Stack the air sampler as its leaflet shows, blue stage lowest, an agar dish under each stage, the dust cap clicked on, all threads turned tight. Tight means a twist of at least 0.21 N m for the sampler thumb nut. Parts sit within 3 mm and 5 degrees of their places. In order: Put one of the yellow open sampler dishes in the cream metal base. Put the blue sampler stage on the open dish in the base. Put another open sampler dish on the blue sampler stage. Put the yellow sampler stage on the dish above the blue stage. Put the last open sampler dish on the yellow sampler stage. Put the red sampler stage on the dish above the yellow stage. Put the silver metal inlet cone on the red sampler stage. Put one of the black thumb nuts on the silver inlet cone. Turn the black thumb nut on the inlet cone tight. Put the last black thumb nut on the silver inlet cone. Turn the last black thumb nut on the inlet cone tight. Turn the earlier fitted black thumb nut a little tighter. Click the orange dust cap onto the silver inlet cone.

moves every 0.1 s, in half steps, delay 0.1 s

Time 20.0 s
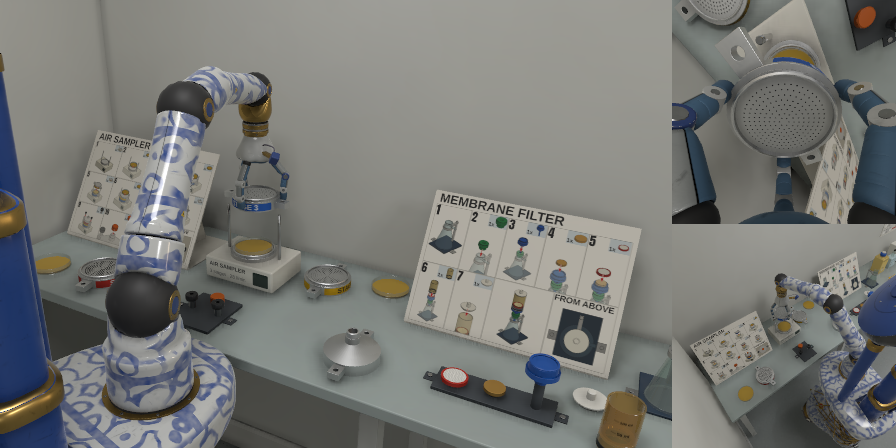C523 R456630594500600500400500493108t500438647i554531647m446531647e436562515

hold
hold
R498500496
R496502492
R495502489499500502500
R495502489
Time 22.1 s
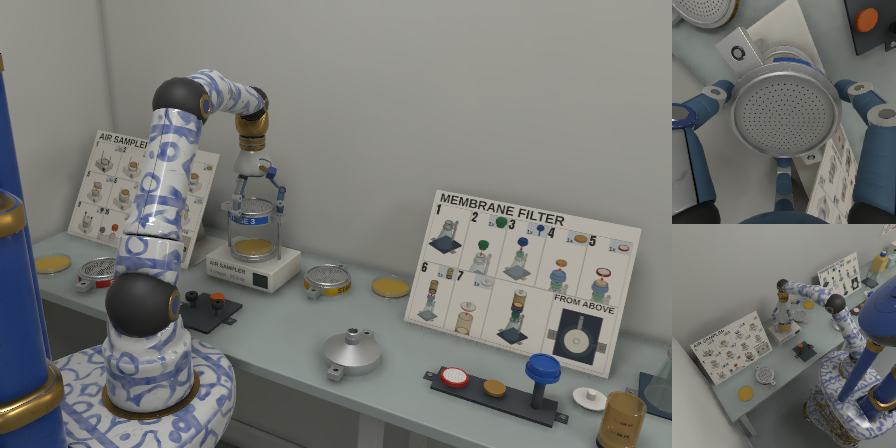C523 R454641590499600500400499493108t500438647i554531647m447531647e434560514

R501562498
R500564500
R500556500
R500546500
R500530500
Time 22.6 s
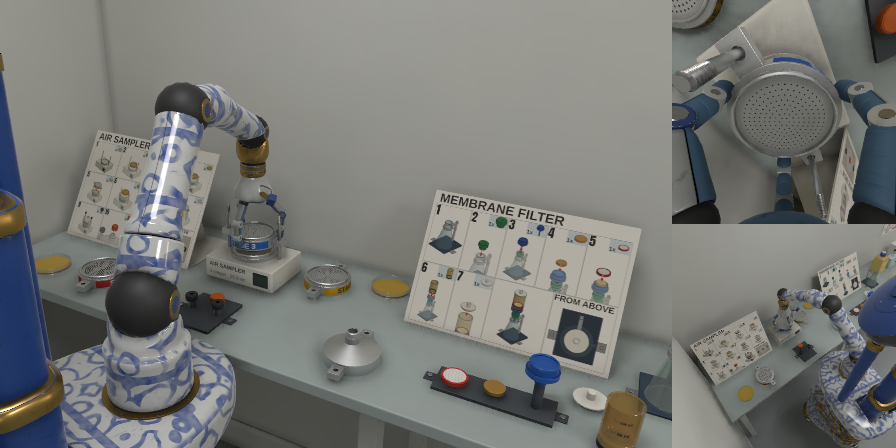C523 R454656590499600500400499493108t500438647i554531647m447531647e435564518

R500516500
R501506498
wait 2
Rt500516500i476487499m524488499
Rt500506501i492496501m508496501
R498502499t500499500i501500500m499500500
Rt500499500i501501500m499501500
Rt500498500i501501500m499501500
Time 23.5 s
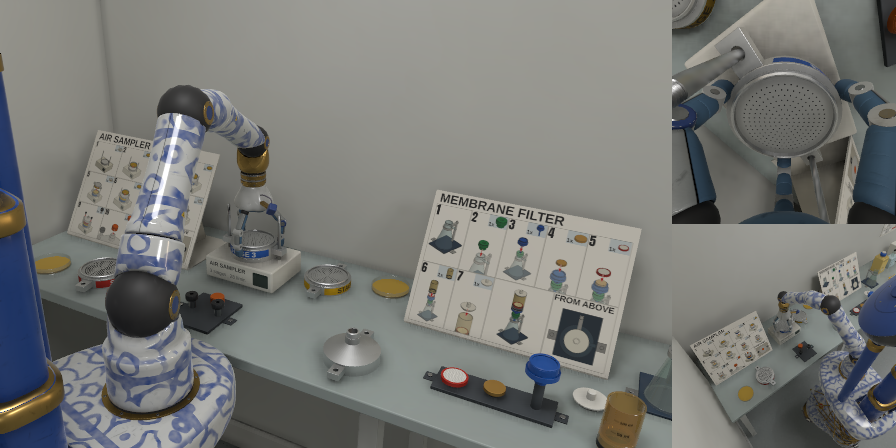C523 R454659590499600500400499493111t500437647i555532647m445532647e435564518

Rt500498500i501501500m499501500
Rt500494500i504502500m496502500
Rt500495500i505503500m496502500
Ri504502500
R500496500t500499500i501500500
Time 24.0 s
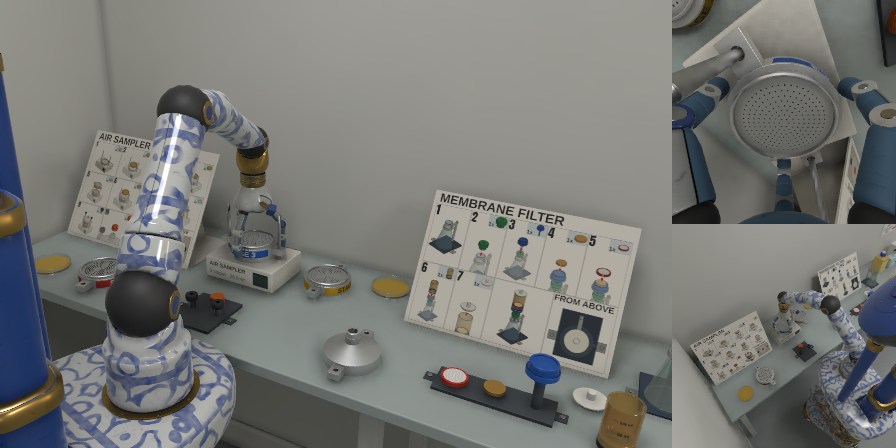C523 R454659590499600500400499493121t500431647i560534647m441534647e435564518

R500484500
R503468499t500506499i499500499m501499499
R509450497501502498500i497499499m503498499
R522438493501508498500t500505500m503498500
R553452483500522500500t500502500i496498500m505498500
